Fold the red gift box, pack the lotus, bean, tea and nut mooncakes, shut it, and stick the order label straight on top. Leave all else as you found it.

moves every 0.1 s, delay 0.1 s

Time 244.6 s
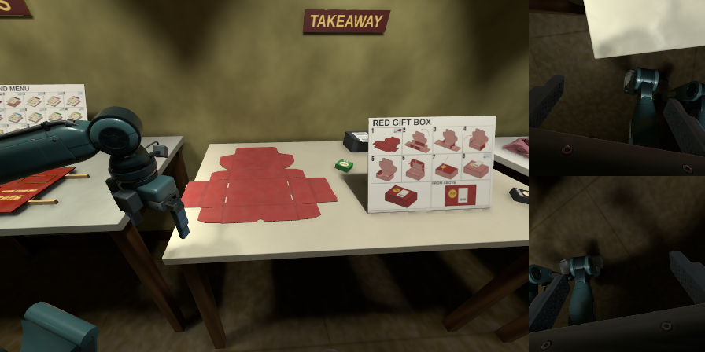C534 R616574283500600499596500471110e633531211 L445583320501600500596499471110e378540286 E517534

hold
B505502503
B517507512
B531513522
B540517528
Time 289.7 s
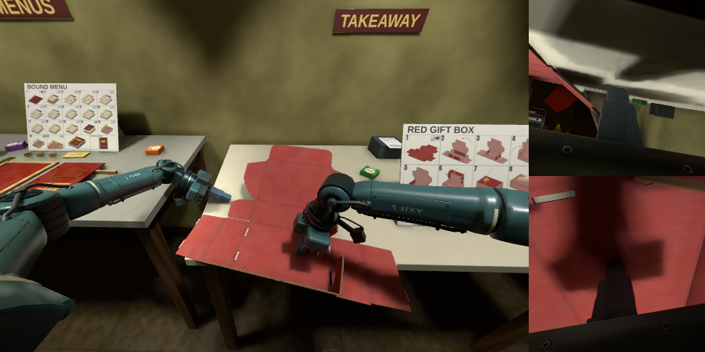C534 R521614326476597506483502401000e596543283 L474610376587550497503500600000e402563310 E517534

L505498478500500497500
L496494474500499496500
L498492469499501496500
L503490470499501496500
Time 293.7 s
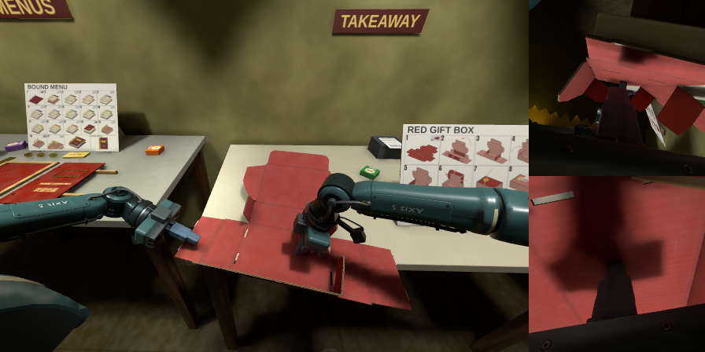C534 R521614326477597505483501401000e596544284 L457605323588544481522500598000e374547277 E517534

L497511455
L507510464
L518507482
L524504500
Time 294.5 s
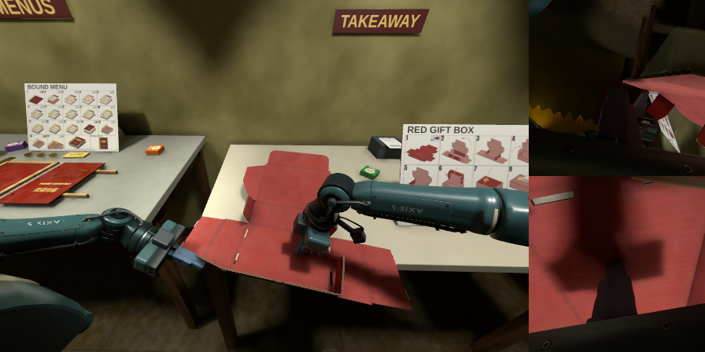C534 R521614326477597505483502401000e596544284 L466607317589541479523500597000e375549278 E517534

L524493525499500497500
L528496518500500497500e511512520
L531498510500500498500e512510520
L533501503500501499500
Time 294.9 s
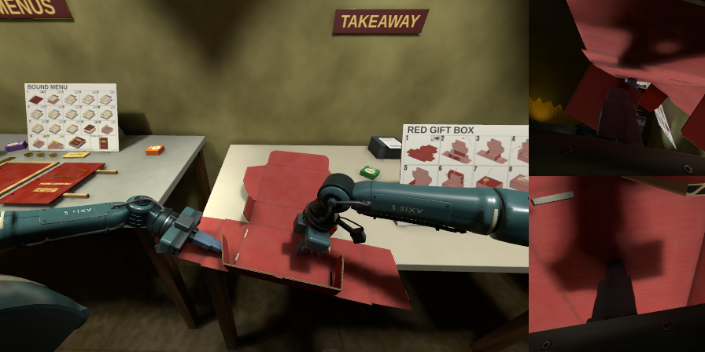C534 R521614326477597505483501401000e596544284 L478605325590538479523500597000e380555287 E517534

L532504494500502499500
L529506487500504500500
L524509480499505500500
L519510477500505500500
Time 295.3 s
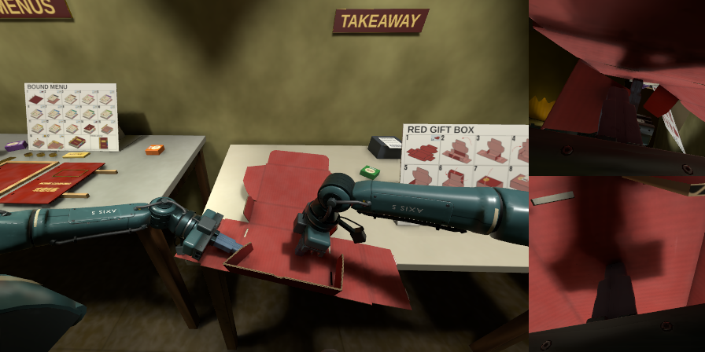C534 R521614326477597505483501401000e596543284 L490607319589538474528500596000e384559293 E517534

L511507484
hold
hold
hold
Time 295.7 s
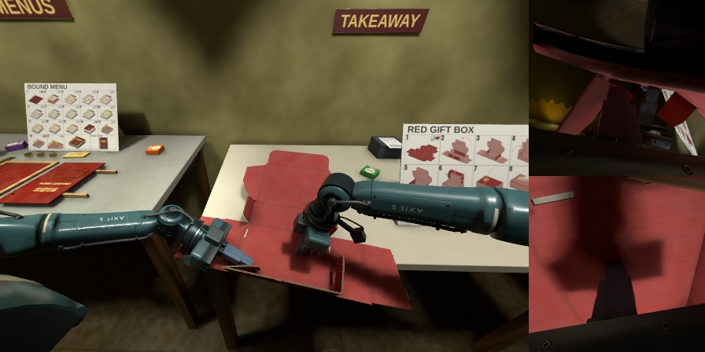C534 R521614326477597505483501401000e596543284 L493608315588538472531499595000e385560294 E517534

L486495517499497500500
L472489531499494500510
L466488530499494499508
L468489521499495498521
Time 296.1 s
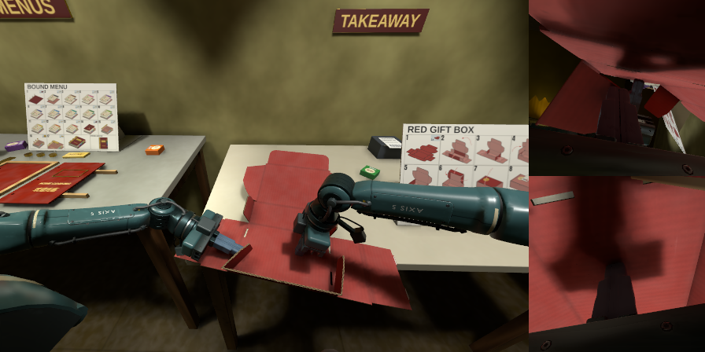C534 R521614326477597505483501401000e596543284 L483605324590537477525500597006e382557290 E517534

L478487516497497497500
L487483516496499496529
L494482517495500495500
L496481518495499494526
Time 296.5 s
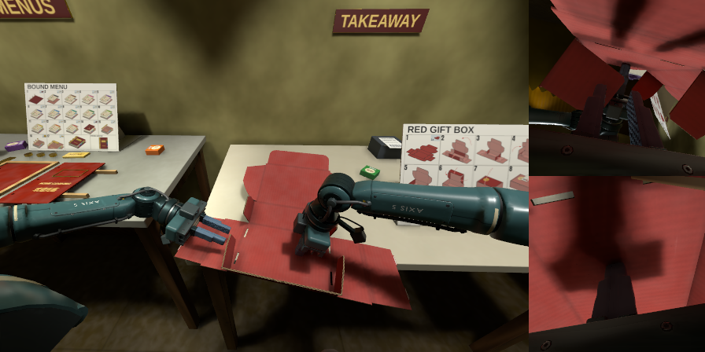C534 R521614326477597505483501401000e596543284 L476598331592531478522504597034e381556289 E517534

L499482519495499494500
L501484520495499494523
L505484522494500493500
L508485523494499493521e513505517
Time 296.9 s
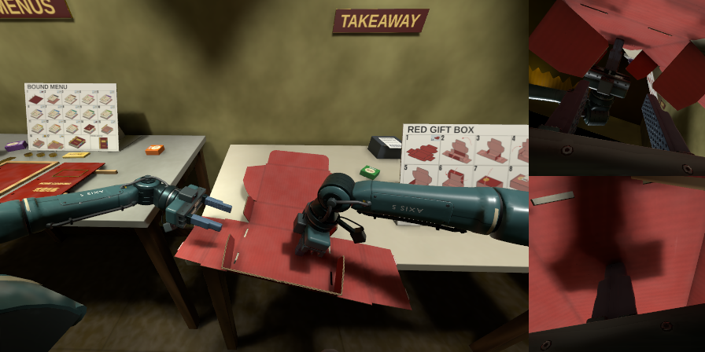C534 R521614326477597505483501401000e596543284 L477590339595521477522509597066e384558293 E517534

L512488522495499494500
L515490519496499495521
L519494513496500496500
L522496509497500496521
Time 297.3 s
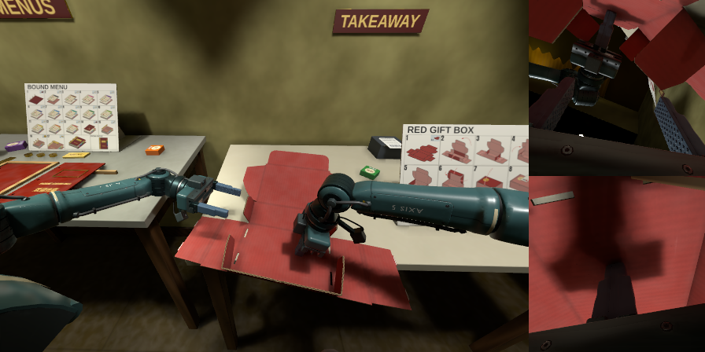C534 R521614326477597505483501401000e596544284 L483586346596512476522514596096e389560299 E517534

L526500503498499497500
L527503500
L519503499
hold
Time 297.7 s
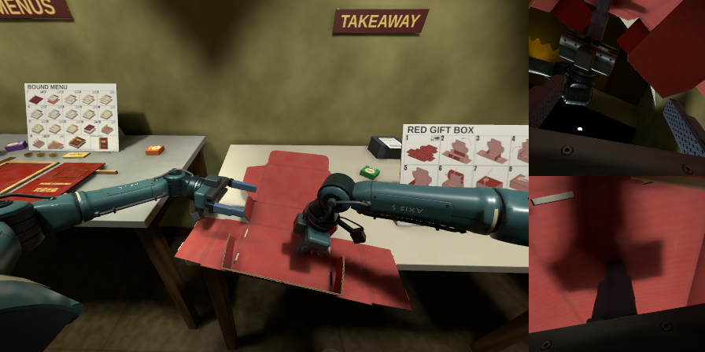C534 R521614326476597505483501401000e596544284 L493586347597509476522515596110e394563303 E517534

hold
hold
L499509497
L497515493
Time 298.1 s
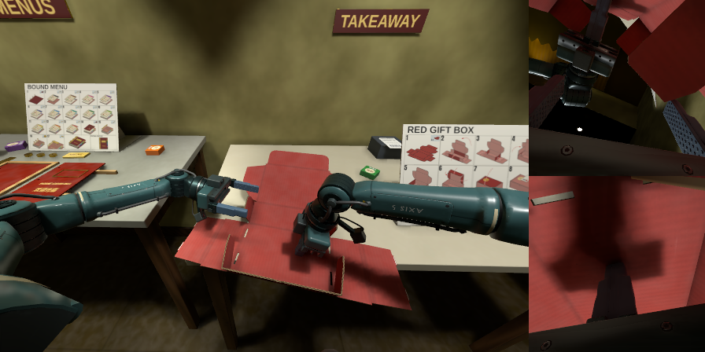C534 R521614326477597505483501401000e596544284 L493587346597509477522515596110e394564303 E517534

L496511488
L496504485
L496504481500501501500
L495507482502501500500
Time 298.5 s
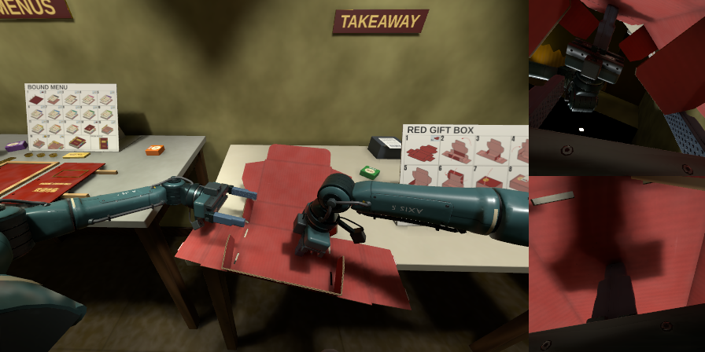C534 R521614326476597506483502401000e596544284 L491588340597508477522513597110e390563299 E517534

L496510487508501499500
L498513493512500498500
L499513496511500498500
R499512497 L499511497506500499492
